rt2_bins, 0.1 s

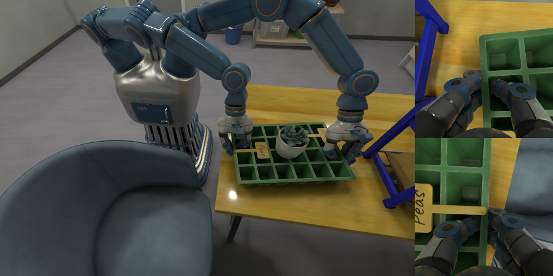R 405 387 794, 37 7 -93, 17 -99 0, 1, tips 0 -15 114, 15 10 120, -15 7 119. L 400 714 795, 50 12 -86, 17 -98 -4, 1, tips 0 17 114, 15 -9 119, -16 -5 117. Camera 768 371 1292, -61 -12 -78, -15 99 -3

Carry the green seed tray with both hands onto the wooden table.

0 128 128 128 128 128 128 255 128 122 131 128 135 132 128 134 131 128 128 128 128 128 128 255 128 134 132 127 121 132 127 124 130
